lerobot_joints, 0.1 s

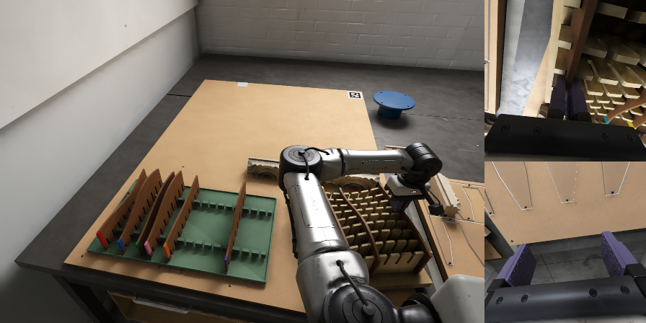R joints 82 76 -68 128 97 -102 52, 379 -360 220, 0 0 -100, 0 -100 0, 94. L joints 85 19 -89 95 -95 89 -89, 507 14 116, 0 0 -100, -25 97 0, 6. Torso joints 241. Camera -130 357 756, 75 16 -64, 20 -98 -1
{"right_j1.pos": 81.9, "right_j2.pos": 76.1, "right_j3.pos": -68.5, "right_j4.pos": 127.7, "right_j5.pos": 96.9, "right_j6.pos": -102.0, "right_j7.pos": 52.0, "right_grip.pos": 100, "left_j1.pos": 84.9, "left_j2.pos": 18.6, "left_j3.pos": -89.4, "left_j4.pos": 95.4, "left_j5.pos": -94.7, "left_j6.pos": 89.3, "left_j7.pos": -88.5, "left_grip.pos": 6, "t1.pos": 241.3}

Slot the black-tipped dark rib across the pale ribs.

{"right_j1.pos": 81.9, "right_j2.pos": 76.1, "right_j3.pos": -68.5, "right_j4.pos": 127.7, "right_j5.pos": 96.9, "right_j6.pos": -102.0, "right_j7.pos": 52.0, "right_grip.pos": 100, "left_j1.pos": 84.9, "left_j2.pos": 18.6, "left_j3.pos": -89.4, "left_j4.pos": 95.4, "left_j5.pos": -94.7, "left_j6.pos": 89.3, "left_j7.pos": -88.5, "left_grip.pos": 21, "t1.pos": 241.3}
